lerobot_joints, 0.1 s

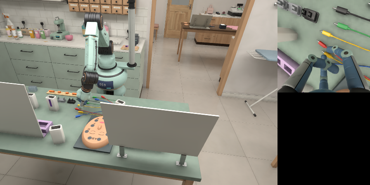R joints -6 35 104 -35 47 -46, 456 -55 49, -8 -42 -90, 17 89 -43, 26, tips 0 28 103, 15 9 147, -15 9 146. Torso joints 284. Base. Camera 1332 417 755, -84 -8 -54, -12 99 4
{"j1.pos": -5.9, "j2.pos": 34.9, "j3.pos": 104.3, "j4.pos": -35.4, "j5.pos": 47.3, "j6.pos": -45.8, "grip.pos": 18, "thumb_x.pos": 0.0, "thumb_y.pos": 28.0, "thumb_z.pos": 102.5, "index_x.pos": 14.9, "index_y.pos": 8.7, "index_z.pos": 146.7, "middle_x.pos": -14.9, "middle_y.pos": 8.7, "middle_z.pos": 146.1, "t1.pos": 284.4, "forward.pos": 0.0, "left.pos": 0.0, "turn_left.pos": 0.0}

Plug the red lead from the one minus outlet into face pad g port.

{"j1.pos": -5.9, "j2.pos": 35.1, "j3.pos": 104.4, "j4.pos": -35.6, "j5.pos": 46.9, "j6.pos": -45.5, "grip.pos": 18, "thumb_x.pos": 0.0, "thumb_y.pos": 27.8, "thumb_z.pos": 101.7, "index_x.pos": 15.0, "index_y.pos": 9.0, "index_z.pos": 146.5, "middle_x.pos": -15.6, "middle_y.pos": 8.3, "middle_z.pos": 146.2, "t1.pos": 284.4, "forward.pos": -0.1, "left.pos": 0.1, "turn_left.pos": 0.0}
